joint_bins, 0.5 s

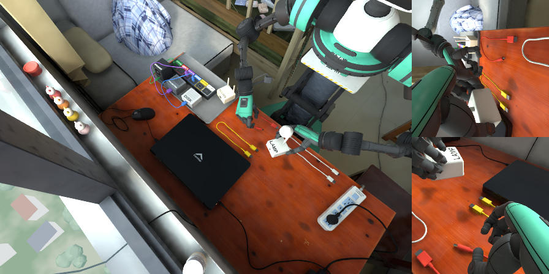R joints 26 47 -27 118 64 -60 27, 461 -93 50, -19 47 -86, 93 37 0, 13, tips 17 27 106, 17 67 108, 6 43 74, -10 40 66, -22 39 59. L joints 40 43 -31 115 -97 67 91, 496 69 120, 60 -30 -74, 46 89 1, 55, tips 14 -13 124, 22 -83 125, 4 -84 126, -13 -80 122, -27 -78 109. Torso joints 208. Base. Camera 910 81 878, -27 -31 -91, -71 71 -3

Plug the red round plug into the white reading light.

124 128 127 124 127 133 125 33 128 128 128 128 128 128 128 128 128 128 128 128 128 128 128 127 127 126 127 126 126 127 108 129 127 127 128 128 128 128 128 127 128 128 128 128 128 128 128 128 128 128
